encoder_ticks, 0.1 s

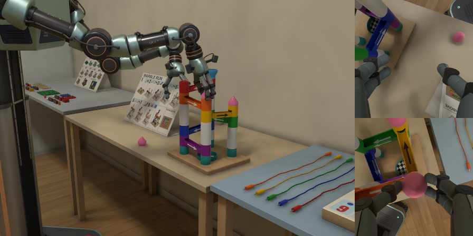R joints 58 -15 43 -2 -84 72, 722 -52 295, 26 15 -95, 50 -87 0, 32, tips 0 -26 146, 12 24 147, -12 24 146. L joints 30 13 80 36 -106 -20, 575 233 236, 6 -40 -91, -90 38 -22, 75, tips 0 46 146, 12 -45 147, -12 -45 147. Torso joints 800. Base. Camera 771 -1382 566, -11 96 -26, 99 12 -1
2704,1877,2534,2022,1090,2862,32,0,-26,146,12,24,147,-12,24,146,2387,2191,2957,2461,845,1821,75,0,46,146,12,-45,147,-12,-45,147,800,0,0,2048

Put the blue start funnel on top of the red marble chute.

2705,1877,2531,2021,1091,2862,17,0,-12,142,12,14,144,-12,14,143,2272,2162,3028,2420,914,1744,75,0,47,146,12,-46,147,-12,-45,146,800,0,0,2048
